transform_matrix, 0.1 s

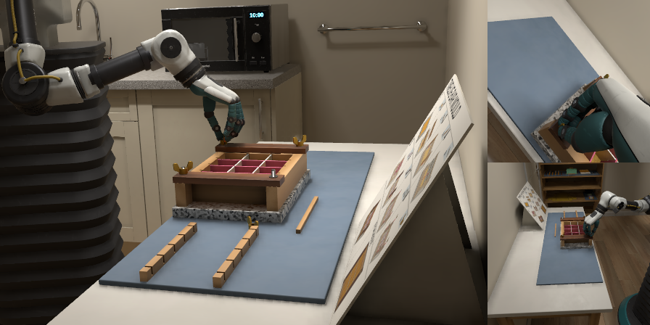R 443 -339 109, 0 0 -100, 100 2 0, 0, tips 15 41 124, 21 52 126, 4 58 124, -13 55 122, -28 52 109. Base. Camera 397 -1719 387, 6 97 -24, 100 -8 -4
matrix: -0.019 1.000 -0.002 0.443 1.000 0.019 0.003 -0.339 0.003 -0.002 -1.000 0.109; gripper: 0.000; thumb: 0.015 0.041 0.124; index: 0.021 0.052 0.126; middle: 0.004 0.058 0.124; ring: -0.013 0.055 0.122; little: -0.028 0.052 0.109
base: 0.000 0.000 0.000

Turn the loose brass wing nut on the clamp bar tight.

matrix: 0.150 0.989 -0.001 0.445 0.989 -0.150 0.005 -0.339 0.004 -0.002 -1.000 0.108; thumb: 0.021 0.079 0.102; index: 0.019 0.029 0.114; middle: 0.004 0.050 0.120; ring: -0.012 0.048 0.119; little: -0.028 0.053 0.109
